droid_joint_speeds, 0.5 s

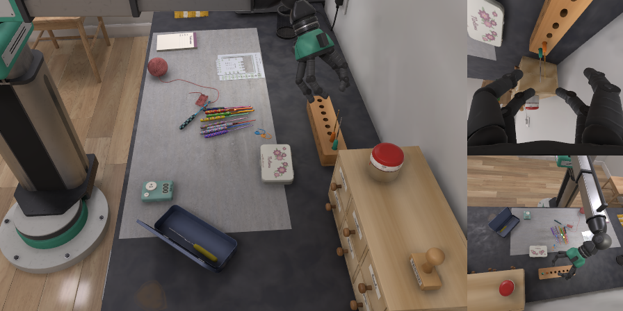R joints -85 250 256 -37 -69 -26, 279 1059 180, 59 31 -74, -47 88 0, 97, tips 18 -43 147, 18 71 147, -18 26 147, -18 -26 147. Torso joints 783. Camera 1056 800 801, -68 2 -73, 5 100 -3

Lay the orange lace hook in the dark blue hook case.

[0.04, 0.014, 0.014, 0.01, 0.03, -0.04, 0.23, 0.000, 0.000, 0.000, 0.000, 0.000, 0.000, 0.000, 0.000, 0.000, 0.000, 0.000, 0.000, 0.000]
